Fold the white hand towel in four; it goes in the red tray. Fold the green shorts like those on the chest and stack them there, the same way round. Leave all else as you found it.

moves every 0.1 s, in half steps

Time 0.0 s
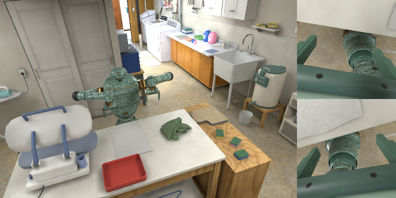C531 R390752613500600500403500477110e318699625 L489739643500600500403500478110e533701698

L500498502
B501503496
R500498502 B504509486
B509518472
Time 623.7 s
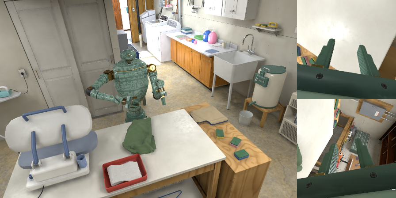C531 R460730619596517476526414543035e340707655 L515753643514582445482557580045e500765715

R513470496545542454500
R499488490548546460500
R488510488549546469500
R477530491548548478500e514524500
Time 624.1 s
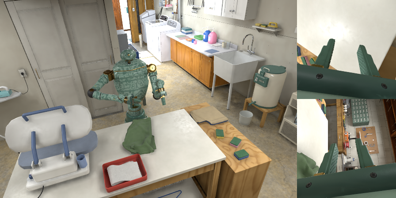C531 R460727617586503449506400505035e342712655 L515753643514582445482557580045e500765715

R468546495546548486500e516518498
R461558503543546494500e516520498
R456568512540544502500e514522500
R452568522537542507500e516520500
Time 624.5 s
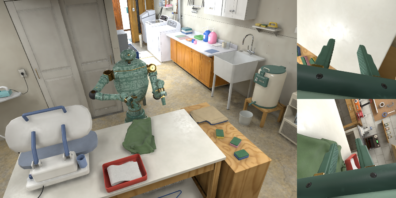C531 R452739617566519427497404472035e345716655 L515753642514582445482557580045e500765715

R451566531533538513500e516518500
R448566537530534518500e514518500
R448558539525528522500e512516500
R452550542521524523500e512516500
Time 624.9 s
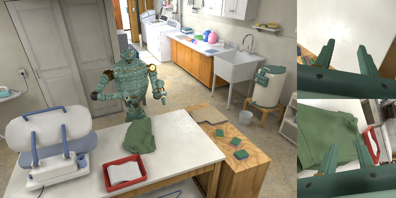C531 R443751624546539420497411455035e347720655 L515753643514582445482557580045e500765715

R455542544517520523500e512516500
R460534543513514522500e512514502
R464528537511510522500e510512501
R469520532509508520500e510510501
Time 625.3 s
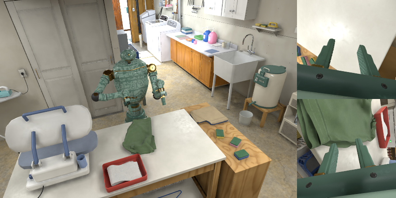C531 R433761633527555421506417444035e349723656 L515753643514582445482557580045e500765715

R474516529508506517500e508508501
R479510521504504513500e506508501
R486508516503502510500e506506499
R490504511503502507500
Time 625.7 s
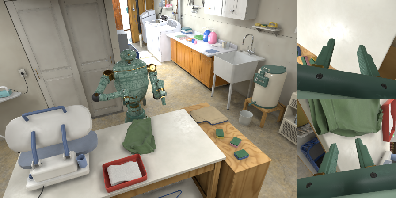C531 R428763638519561423513421441035e350724656 L515753643514582445482557580045e500765715

R495502505501502504500
R497500504
hold
hold
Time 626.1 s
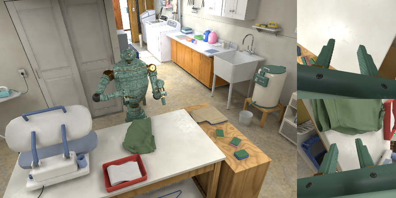C531 R428763639517562423514421440035e351725656 L515753643514582445482557580045e500765715

L486506496498500500460
L473514492498500500460
L455524488496500499460
L444532484496502499488
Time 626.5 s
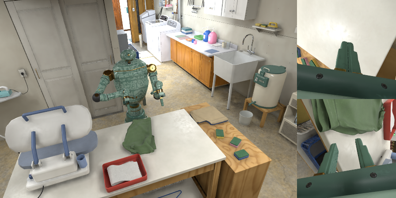C531 R428763639517562423514421440035e351725656 L511755641514582444482558579000e501767717

L440536483496502499500
L438536483496502501500
L440538483496500501500
L442538482
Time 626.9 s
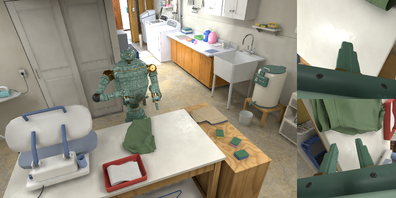C531 R428763639517562423514421440035e351725656 L497764637514580441482561578000e501768721

L440540481
L440540483498502500500
L440538483
L440536483
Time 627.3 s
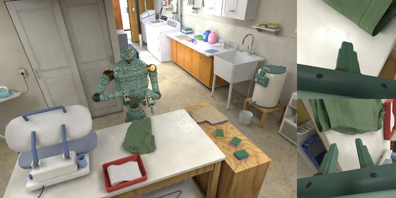C531 R428763639517562423514421440035e351725656 L484773633514579440483562577000e499769721

L444538484500500502500
L450542485
L469542492
L488536498
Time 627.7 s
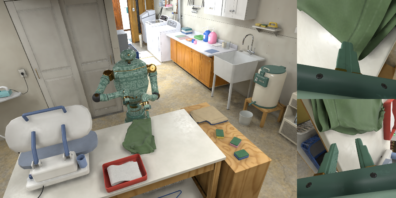C531 R428763639517562423514421440035e351725656 L474781630514579440483561577000e496769720

L500520502
hold
L500500500
hold
hold
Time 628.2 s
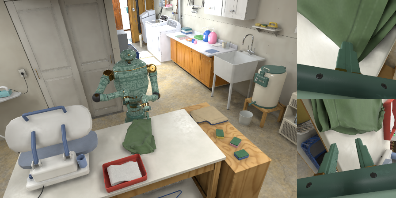C531 R428763639517562423514421440035e351725656 L474784630514579440483562577000e497769721

L500500502
L500502500
L500506500
L500508500
L500508502
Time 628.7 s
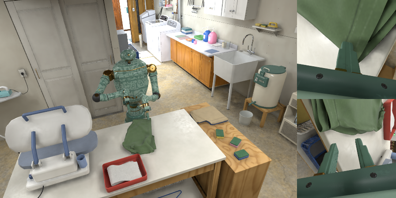C531 R428763639517562423514421440035e351725656 L474785630514579440483562577000e498769722

L500508502
L500508500
L500508500
L500508500
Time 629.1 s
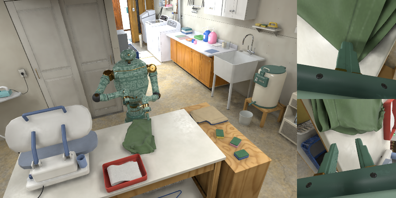C531 R428763639517562423514421440035e351725656 L474787630514579440483562577000e498769722

L500508500
L500498500
hold
hold
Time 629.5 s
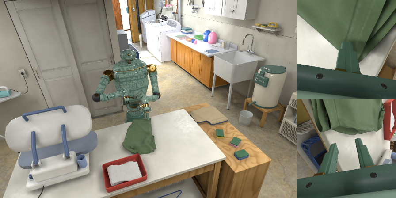C531 R428764639517562423514421440035e351725656 L474787630514579440483562577000e498769722

hold
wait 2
L499502506
L498504512
L495504520
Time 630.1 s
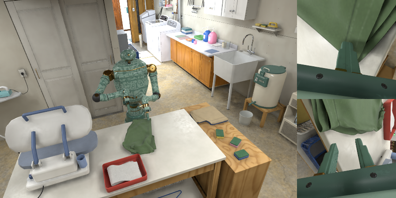C531 R428763639517562423514421440035e351725656 L474787630514579440483562577000e498770723

L494502525
L494502527
L494504529
L494504529
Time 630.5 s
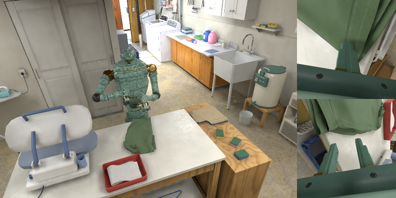C531 R428763639517562423514421440035e351725656 L473787635514578440483562577000e498771727

L494504529
L494502527
L494502527
L495504523
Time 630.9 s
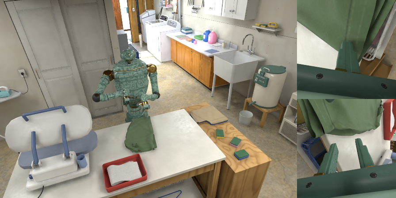C531 R428763639517562423514421440035e351725656 L472787641514578439483562577000e497773731

L497504518
L499504510
hold
hold
hold
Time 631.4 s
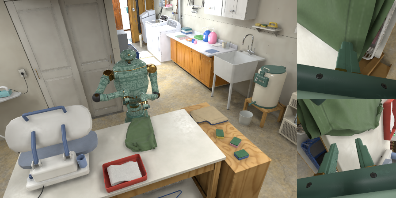C531 R428763639517562423514421440035e351725656 L471787644514578439483562576000e497774733

R503504508498500500535
R508512515496500499500
R513522524494500497500
R514530528492500497500
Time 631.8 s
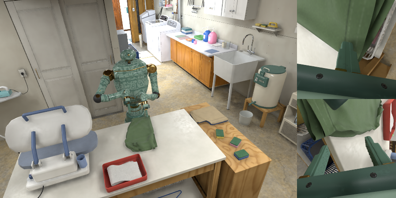C531 R429766642518560422513420442070e353728657 L471787644514578439483562576000e497774733

R514536528490500499500
R515538524490500499500
R516542518492500497500
R512544512492498497500e521520507
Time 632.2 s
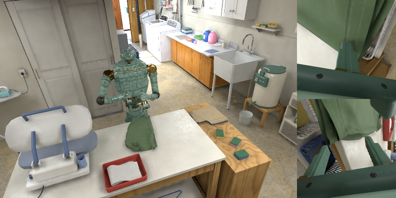C531 R432773646518554418512416447070e358737660 L471787644514578439483562576000e497774733

R511548508494498499500e520514505
R510544501494500499500e518512505
R510536489
R510524475
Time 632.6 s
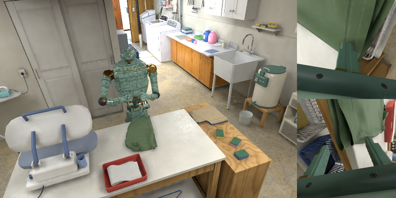C531 R435784646519550416511413451070e362739661 L471787644514578439483562576000e497774733

R512512461
R510504457
R507500463
R506498473
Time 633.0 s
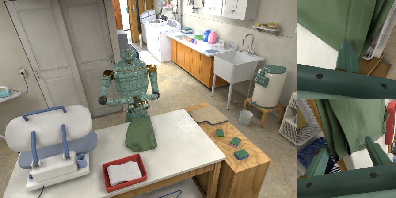C531 R437785638519550416511413451070e363735658 L471787644514578440483562577000e497774733

R504498486
hold
hold
hold
R500498498498500500460e503492496
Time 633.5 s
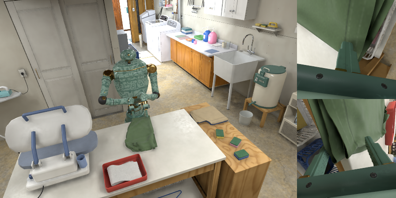C531 R437785636519550416511414451070e363734657 L471787644514578440483562577000e497774733

R501496496
R501496496
R501496496
R501494494
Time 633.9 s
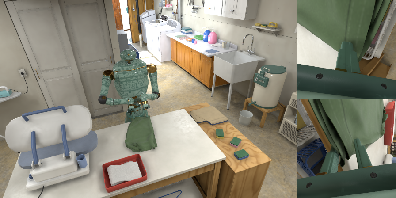C531 R437785635519550415511413452030e364733657 L471787644514578440483562577000e497773733

hold
hold
hold
R500498498500498500470
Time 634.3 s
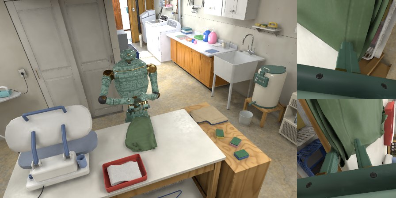C531 R437784635519550415511413452029e364732657 L471787644514578440483562577000e497773733

hold
R500498498
R501498496
hold
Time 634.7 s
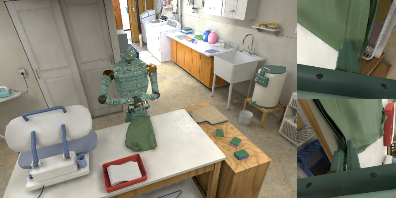C531 R438784634520550416511413452005e363731656 L471787644514578439483562576000e497773733

R501498496
R501498496
hold
R500498498502500502500
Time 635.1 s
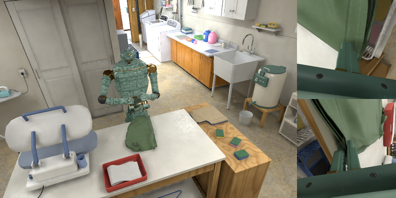C531 R438784633520550416511413452005e363731656 L471787644514578439483562576000e497773733

hold
R500500500500500500500
hold
hold
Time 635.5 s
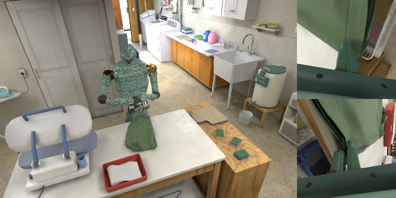C531 R438784633520550416512414451005e363731656 L471787644514578439483562576000e497773733

hold
L499494504498500500500
L499484510494500499500
L497480520486500498500
L495480532479500495500
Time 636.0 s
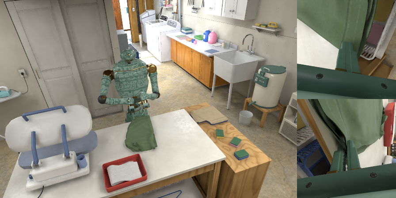C531 R438784633520550416512414451005e363731656 L471784646514575436483566573000e498774736

L494484540477500495500
L492490539480500497500
L493494533484500498500
L494496525488500498500
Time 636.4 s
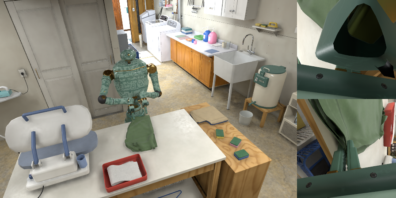C531 R438784633520550416512413451005e363731656 L469782654516564425485577563000e503775745

hold
L499500504
L500500500
hold
L500500502500500500540
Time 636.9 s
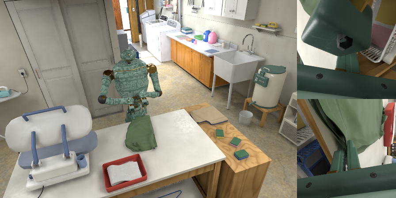C531 R438784633520550416512414451005e363731656 L469782655517562424486578561000e504775747

L499504506496500497540
L501510510492498497540
L500516516486498496520
L499518518482500495500
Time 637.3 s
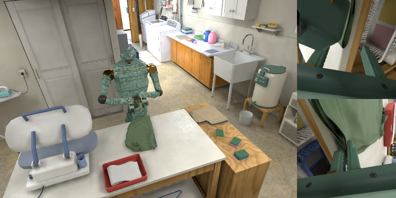C531 R438784633520550416512414451005e363731656 L469783657519557420487582556060e507774749

L501520508484500496500
L505518495490500497500e523496495
L505510479494500499500
L508504469498500500500
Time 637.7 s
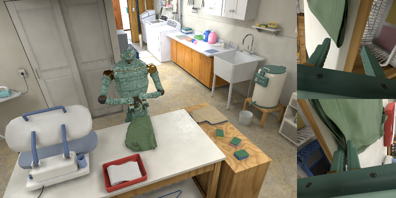C531 R438784633520550416512414451005e363731656 L470787656520550416489587549060e512773749

L507498465
L507498467
L506498473
L505500482
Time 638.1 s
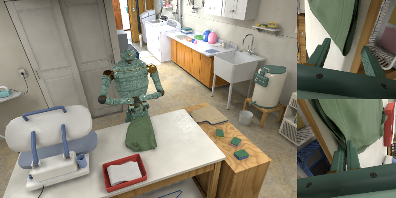C531 R438784633520550416512414451005e363731656 L471787649520550416489587549060e511773744

L503498490
hold
hold
hold
L500500500500500500465
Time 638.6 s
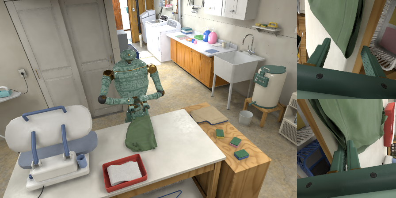C531 R438784633520550416512414451005e363731656 L471787648520550416489587549060e511773743

L498498500
L498496498
L499494496
L499494494
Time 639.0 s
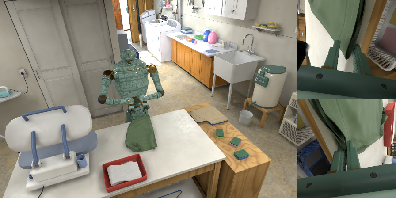C531 R438784633520550416512414451005e363731656 L471787647520550416489587549025e511773743

L499496496
L499496496500502502500
hold
hold
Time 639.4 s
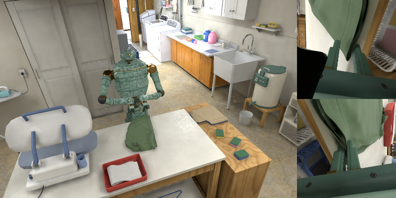C531 R438784633520550416512414451005e363731656 L471786646519550416489586549025e511773742

hold
hold
L500498498500500500475
L501496496
L501496496
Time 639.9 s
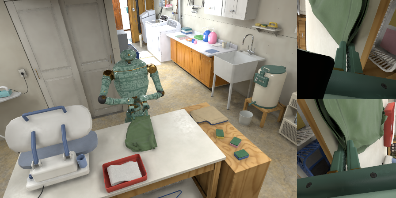C531 R438784633520550416512414451005e363731656 L471785646519550416489586549004e511773742

L501496494
L501496494
L501496494498498498500
L501496494
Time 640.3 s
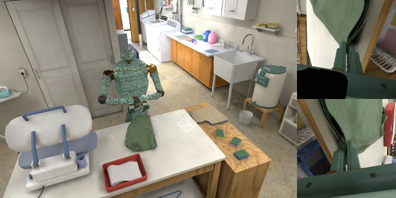C531 R438784633520550416512414451005e363731656 L471785644519550416489587549004e511773741

hold
hold
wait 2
Le521490483
Le546474458
